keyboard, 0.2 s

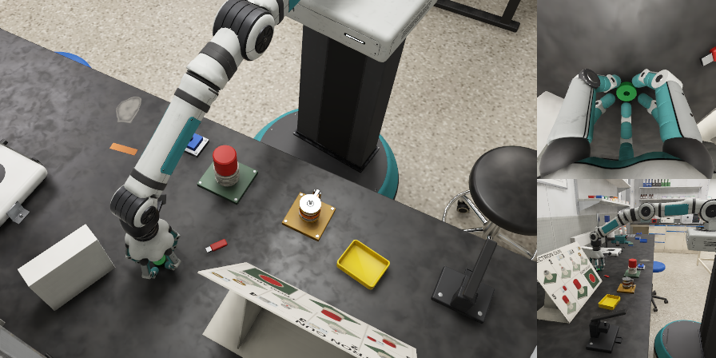R -269 1132 508, 0 100 0, 42 0 -91, 39, tips 0 -28 147, 26 -9 146, 16 22 146, -16 22 147, -26 -8 146. Base. Camera 1153, -1 84 54, 100 1 0

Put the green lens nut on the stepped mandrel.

> f3 s1
